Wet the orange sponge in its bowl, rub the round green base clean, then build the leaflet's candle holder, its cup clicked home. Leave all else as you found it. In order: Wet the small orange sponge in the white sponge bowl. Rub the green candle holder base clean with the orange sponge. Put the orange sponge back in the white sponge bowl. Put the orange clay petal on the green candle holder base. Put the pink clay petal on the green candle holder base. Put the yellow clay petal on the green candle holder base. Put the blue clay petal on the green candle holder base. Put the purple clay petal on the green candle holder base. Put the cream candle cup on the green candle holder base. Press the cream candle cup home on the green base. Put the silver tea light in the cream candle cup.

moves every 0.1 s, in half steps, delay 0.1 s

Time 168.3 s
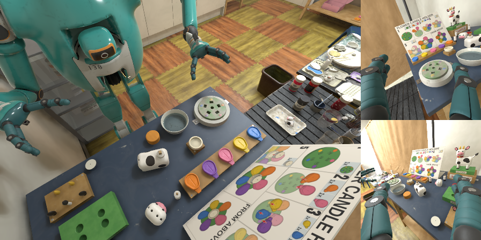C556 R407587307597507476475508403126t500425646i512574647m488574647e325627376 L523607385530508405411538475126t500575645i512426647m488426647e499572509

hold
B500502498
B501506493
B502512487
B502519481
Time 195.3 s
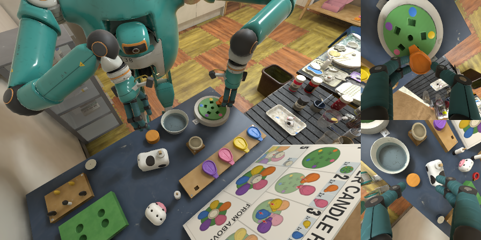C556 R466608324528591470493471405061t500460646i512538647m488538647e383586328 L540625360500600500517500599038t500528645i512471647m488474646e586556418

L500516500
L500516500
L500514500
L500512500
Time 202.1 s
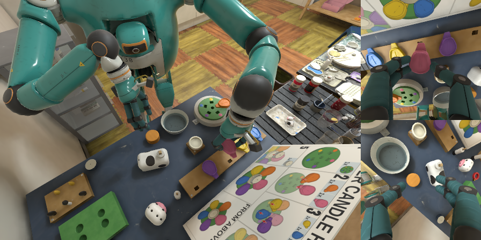C556 R465608324528591470493471405061t500460646i512538647m488538647e383586328 L532615308501600499403501477036t500526645i512472646m488474646e562571375

L503480536501588503500e531472524
L503494536500590500500e526488526
L505500535500592500500e524492527
L505500536500592500500e523492529
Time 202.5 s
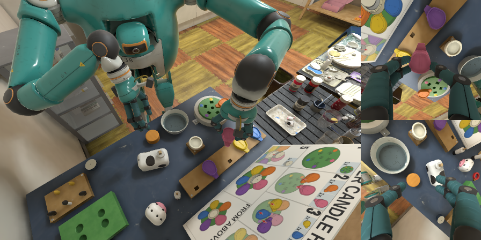C556 R465608324528591470493471405061t500460646i512538647m488538647e383586328 L533612314501600499406501535036t500526645i512473646m488474646e567567379

L502502542502590501500e524492531
L504504545502590501500
L506502543501590503500
L505504541499590502500
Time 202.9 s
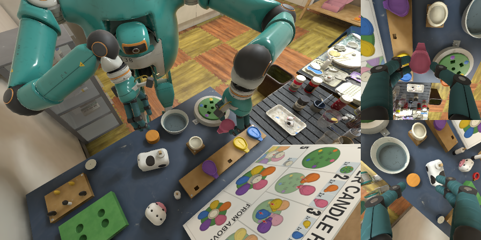C556 R465608324528591470493471405061t500460646i512538647m488538647e383586328 L534613325500600500457500590036t500526645i512473646m488473646e574565387

L504510538500592500500
L503516536500592500500
L503522536502590501500
L505528545502590501500
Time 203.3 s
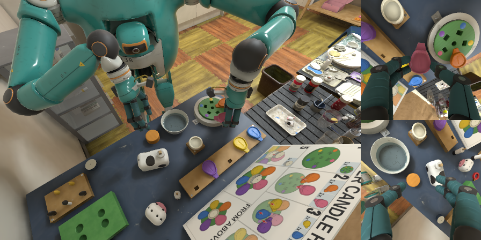C556 R465608324529591470493471405061t500460646i512538647m488538647e383586328 L535615332500600500517501599036t500526645i512473646m488473646e577564392

L507530552500588500500
L505528547500576500500
L504524534499560502500
L503516520499540502500
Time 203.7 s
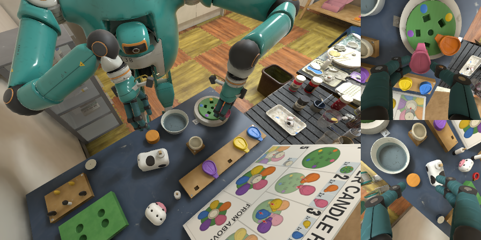C556 R466608324529591470493471405061t500460646i512538647m488538647e383586328 L536622343499600500573500568036t500526645i512473646m488473646e581564402

L501508513500522500500
L500504506
L499502502500502500500
L500500500
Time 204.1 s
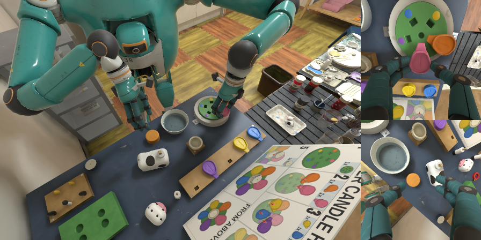C556 R465608324528591470493471405061t500460646i512538647m488538647e383586328 L536624345499600500580501560036t500526645i512473646m488473646e582564404

hold
hold
L501506498
L501512496
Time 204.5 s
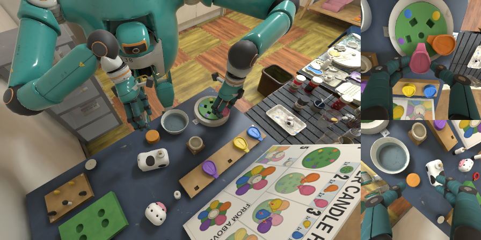C556 R465608324528591470493470405061t500460646i512538647m488538647e383586328 L536624344499600500580501560036t500526645i512473646m488473646e582564404

L501516496
L501516498
L500516500
L499516502
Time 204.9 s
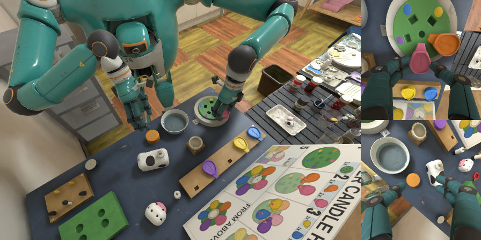C556 R466608324528591470493471405061t500460646i512538647m488538647e383586328 L536627344499600500580500560036t500526645i512473646m488473646e581565403

L500514500
L500512500t500473489i500525492
hold
hold
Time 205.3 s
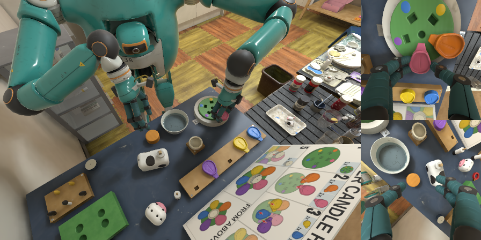C556 R465608324528591470493470405061t500460646i512538647m488538647e383586328 L536630344499600500580501560036t500527645i512473646m488474646e581567404

Lt500479493i500519495m500518495
Lt500493498i500507499m500506499
Lt500501500i500499500m500499500
Lt500502500i500498500m500498500
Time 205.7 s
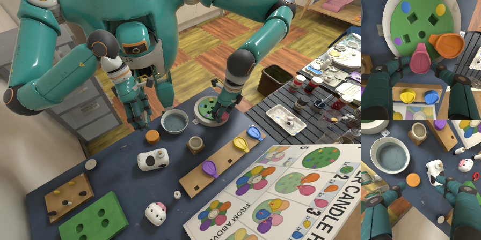C556 R465608324528591470493471405061t500460646i512538647m488538647e383586328 L536630344499600500580501560038t500528645i512472647m488473647e581567404

Lt500502500i500496500m500497500
Lt500503500i500496500m500496500
Lt500505500i500494500m500495500
hold
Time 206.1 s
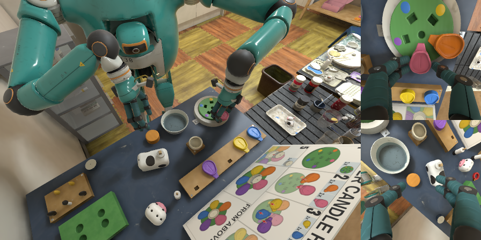C556 R465608324528591470493471405061t500460646i512538647m488538647e383586328 L536630344499600500580501560045t500532645i512469646m488469647e581567404

Li500494500
Lm500499500
L500498500
L500486500i500498501e501486496
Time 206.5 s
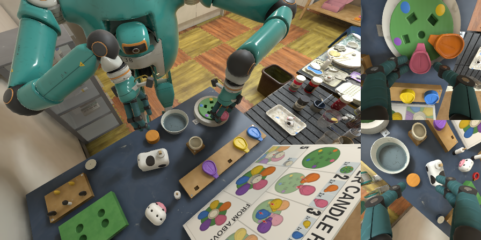C556 R465608324528591470493471405061t500460646i512538647m488538647e383586328 L536630344499600500580501560052t500534645i512464646m488467647e581567404

L501470498i500501500
L504456489494500498500i500502500
L509450478485500494500i500503500
L517448457465500486500
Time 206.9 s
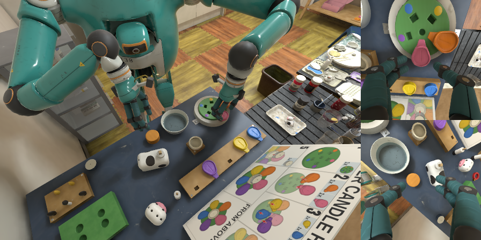C556 R465608324528591470493470405061t500460646i512538647m488538647e383586328 L537621341502600495580502560051t500534645i512465646m488467647e582562404

L525454437449500482500
L530478421464502488500
L532508416
L527532429504502500500
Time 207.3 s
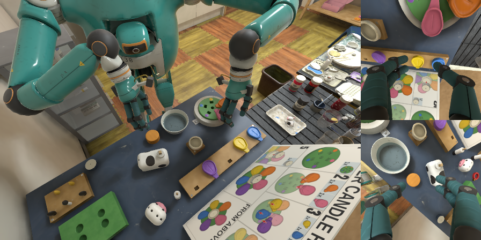C556 R465608324528591470493470405061t500460646i512538647m488538647e383586328 L543616325510595471581509558051t500534645i512466647m488467647e582562402

L520540450510502502500
L512530470507502503500
L507514483504500501500
L503506493502500501500
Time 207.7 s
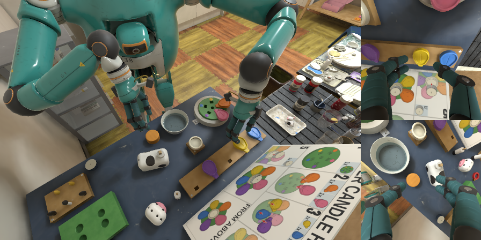C556 R466608324528591470493470405061t500460646i512538647m488538647e383586328 L547622317508597477581507558051t500534645i512466647m488467647e578566396

hold
hold
hold
hold
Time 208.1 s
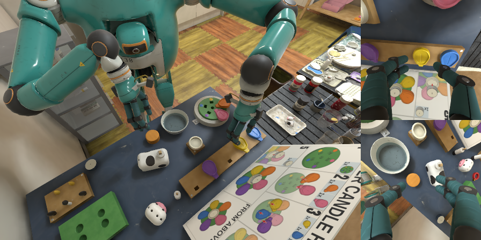C556 R466608324528591470493470405061t500460646i512538647m488538647e383586328 L547623317508597477581507558051t500534645i512466647m488467647e578566396

L504508495516500504500
L506518490529500509500
L505522487530502510500
L504524491527502509500
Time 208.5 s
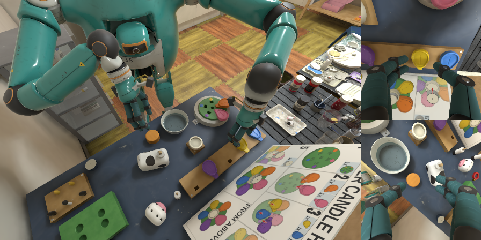C556 R465608324528591470493471405061t500460646i512538647m488538647e383586328 L547625316504599490581503558051t500534645i512466647m488467647e576567391

L501526496517502505500
L500528500
L500524500500500500500
L500518500
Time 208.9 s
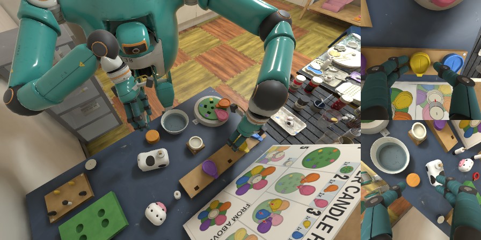C556 R465608324528591470493470405061t500460646i512538647m488538647e383586328 L548631315500600501582499557051t500534645i512466647m488467647e572570385

L500510500
hold
hold
Lt500492500i500508500m500508500
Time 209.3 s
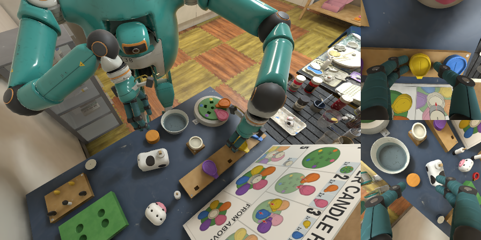C556 R465608324528591470493470405061t500460646i512538647m488538647e383586328 L548632315500600500582500557050t500534645i512466647m488467646e572571386

L500500500t500488500i500512500m500512500
Lt500488500i500512500m500512500
Lt500496499i500503499m500503499
Lt500485494i500511496m500511496
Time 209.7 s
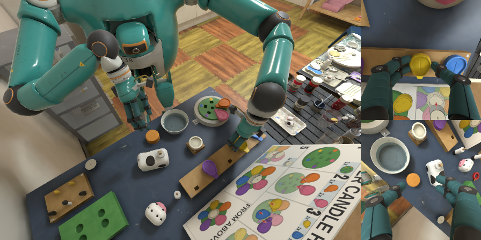C556 R465608324528591470493471405061t500460646i512538647m488538647e383586328 L547632315500600500582500557039t500529646i512472647m488472647e572571386

Lt500474489i500519493m500519493
L500492500t500472488i500521493m500521493
L500478500t500472489i500523493m500523493
L499460504
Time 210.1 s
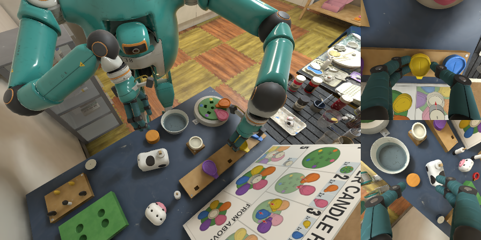C556 R466608324528591470493471405061t500460646i512538647m488538647e383586328 L548631315500600500582500558037t500527645i512473646m488473646e572570386

L495444513500504500500
L491430529500512500500
L484418545500518500500e524454527
L475432568500524500500e529456540
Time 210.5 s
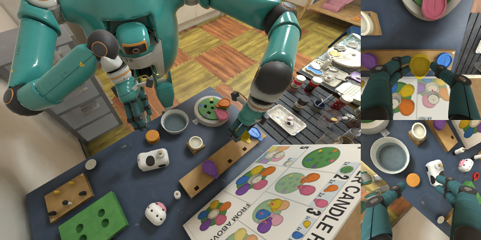C556 R466608324528591470493471405061t500460646i512538647m488538647e383586328 L546618320500600500585500552037t500527645i512473646m488473646e574565388

L464470593502532501500
L460510609502534501500
L460528609502534501500
L460536609502534501500
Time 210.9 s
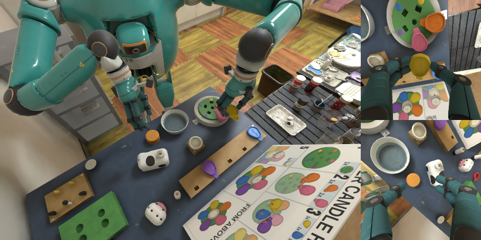C556 R466608324529591470493471405061t500460646i512538647m488538647e383586328 L537615343501600500596499529037t500527645i512473646m488473646e582558403

L460536609502534501500
L465530598501530503500
L470526580501524503500
L479520556502516501500
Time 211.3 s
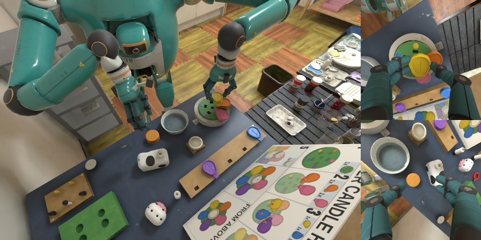C556 R465608324529591470493471405061t500460646i512538647m488538647e383586328 L530621362500600500600500508037t500527645i512473646m488473646e585557412

L486514535502510501500
L493506517
L498502506
L499500502
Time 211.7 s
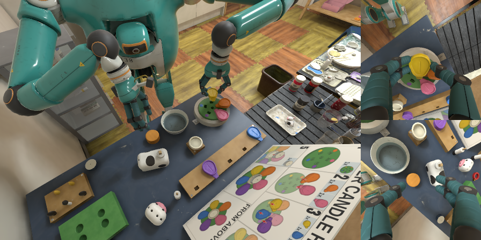C556 R465608324528591470493471405061t500460646i512538647m488538647e383586328 L528623369500600500600500502037t500527645i512473646m488473646e585557416

hold
hold
hold
L497506501
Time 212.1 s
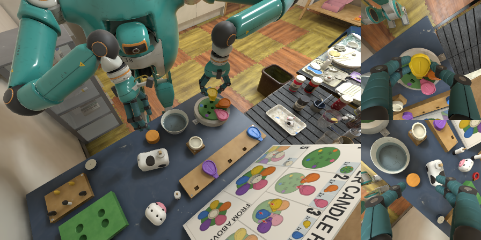C556 R465608324528591470493471405061t500460646i512538647m488538647e383586328 L528623369500600500600500502037t500527645i512473646m488473646e585557416

L495512502
L495516502
L498518499
L500516500
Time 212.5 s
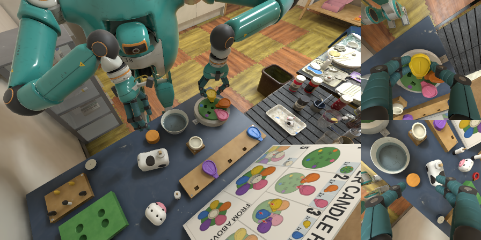C556 R466608324528591470493471405061t500460646i512538647m488538647e383586328 L527626370500600500600500502037t500527645i512473646m488473646e585559415

L500516500
L500514500
L500512500
hold
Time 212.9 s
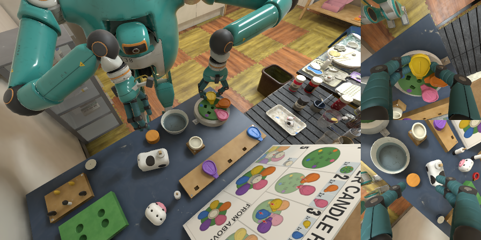C556 R466608324528591470493471405061t500460646i512538647m488538647e383586328 L527630369500600500600500502037t500527645i512473646m488473646e585561415

hold
hold
Lt500486496i500512497m500512497
Lt500501500i500501500m500501500
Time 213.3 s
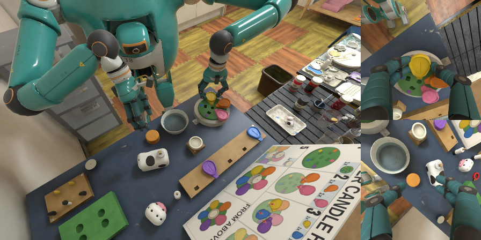C556 R466608324528591470493471405061t500460646i512538647m488538647e383586328 L527630369500600500600500502037t500527645i512473646m488473646e585561415

Lt500501500i500499500m500499500
Lt500502500i500497500m500497500
Lt500502500i500496500m500496500
Lt500503500i500496500m500496500
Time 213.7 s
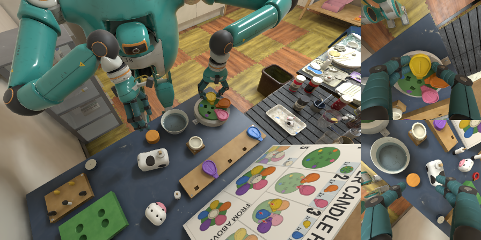C556 R466608324528591470493471405061t500460646i512538647m488538647e383586328 L527630369500600500600500502043t500530645i512470647m488470646e585561415

Lm500496500
L500502500
hold
Lm500499500
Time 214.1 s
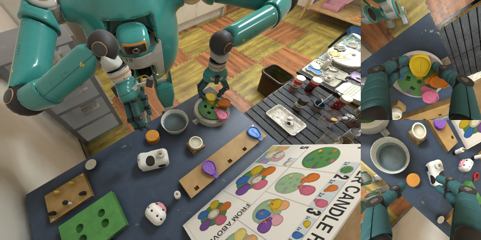C556 R465608324528591470493470405061t500460646i512538647m488538647e383586328 L527630369500600500600500502047t500532645i512468647m488468646e585561415

L500492500
L500478500
L508466490494496498500t500501500
L521458474487488495500i500499500
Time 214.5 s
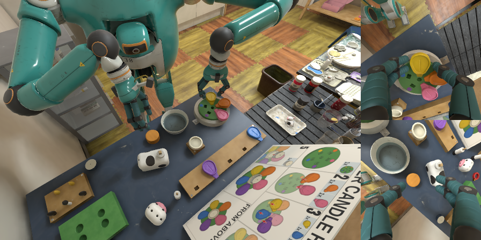C556 R465608324528591470493471405061t500460646i512538647m488538647e383586328 L527626369501600499600499503048t500532645i512467647m488467646e585559416

L542456450478480491500t500502500
L560462425466472488500
L572470413463464491500
L577478410465460495500
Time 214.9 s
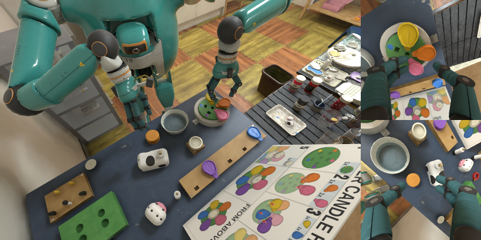C556 R465608324528591470493470405061t500460646i512538647m488538647e383586328 L537618356509598481598495520050t500534645i512467646m488467646e586553418

L579486407478458500500
L579500407496460509500
L568518417506466513500e490530455
L549538438507476509500e489530457
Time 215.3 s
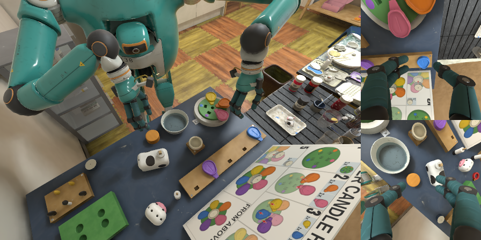C556 R465608324528591470493470405061t500460646i512538647m488538647e383586328 L556617334512596475586502552050t500534645i512467646m488467646e585556414

L531540461504484506500e490530470
L520528478503490503500
L512510487
L504504495500498500500
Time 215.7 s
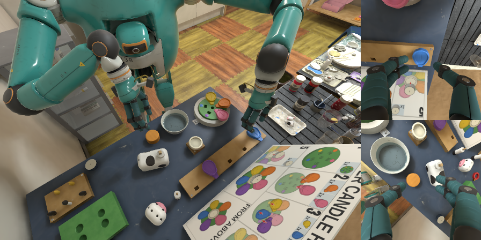C556 R466608324528591470493470405061t500460646i512538647m488538647e383586328 L561623328511597479581503559050t500534645i512467646m488467646e584560409

hold
L498500499
hold
L500500500
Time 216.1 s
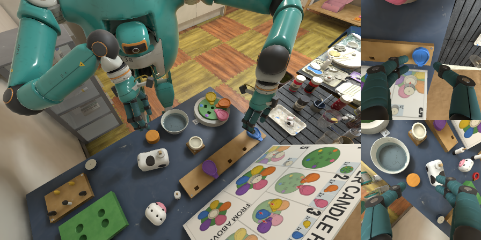C556 R466608324528591470493471405061t500460646i512538647m488538647e383586328 L561623328511597479581504559050t500534645i512467646m488467646e583561409

hold
hold
L503508497512502507500
L506516491525502512500
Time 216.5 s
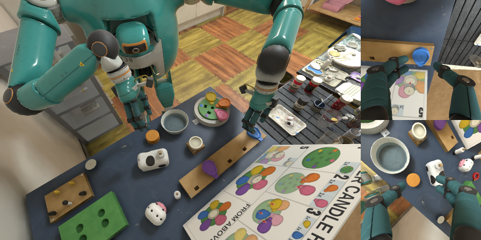C556 R465608324528591470493470405061t500460646i512538647m488538647e383586328 L562624328509598482581503559050t500534645i512467646m488467646e583561407

L504522489529502514500
L504524491525504512500
L503524497516502509500
L500524500
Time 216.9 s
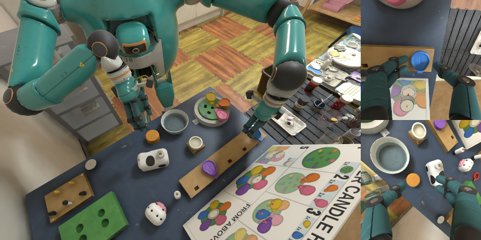C556 R465608323528591470493471405061t500460646i512538647m488538647e383586328 L562628326501600499582500558050t500534645i512467646m488467646e580565400

L500522500
L500518500
hold
L500502500
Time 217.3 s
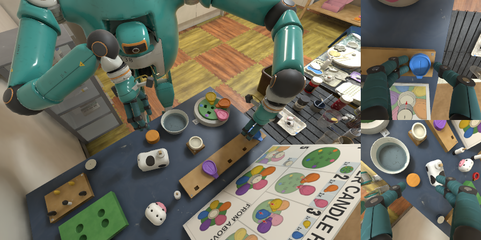C556 R466608324528591470493471405061t500460646i512538647m488538647e383586328 L562632326500600500582500558050t500534645i512467646m488467646e579567399

hold
hold
Lt500492500i500508500m500508500
Lt500489500i500512500m500511500
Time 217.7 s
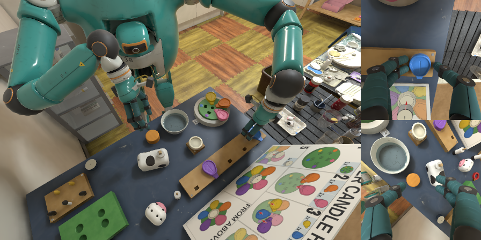C556 R466608324528591470493471405061t500460646i512538647m488538647e383586328 L562632326500600500582500558048t500533645i512468647m488468646e579567399

Lt500489500i500512500m500511500
Lt500496499i500503499m500502499
Lt500485495i500510496m500510497
Lt500475490i500518493m500518494
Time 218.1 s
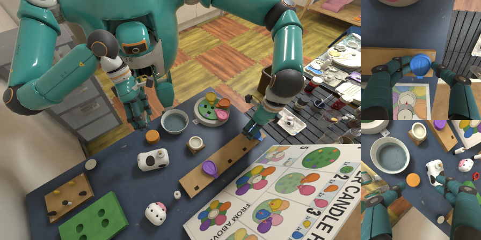C556 R465608324528591470493471405061t500460646i512538647m488538647e383586328 L562632326500600500582500558040t500529646i512472647m488472647e579567399

L500494500t500473489i500521493m500521494
L500480500t500472489i500523493m500523493
L497460501500498500500
L489442506500494500500
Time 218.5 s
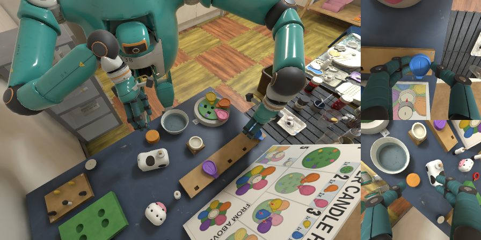C556 R466608324528591470493471405061t500460646i512538647m488538647e383586328 L562628326500600500581500558037t500527645i512473646m488473646e580565399

L475428518500488500500
L458418528500482500500
L435434543500472500500
L414474558502466501500
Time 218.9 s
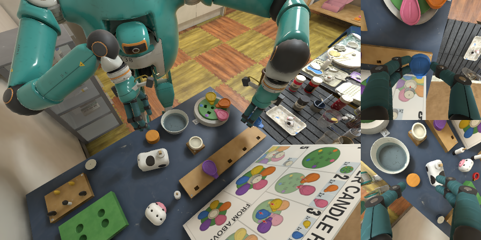C556 R466608324528591470493470405061t500460646i512538647m488538647e383586328 L553612332501600499572500569037t500527645i512473646m488473646e582559402

L404510567502462501500e504502512
L401528568502462501500
L401534568501462503500
L401538568501462503500
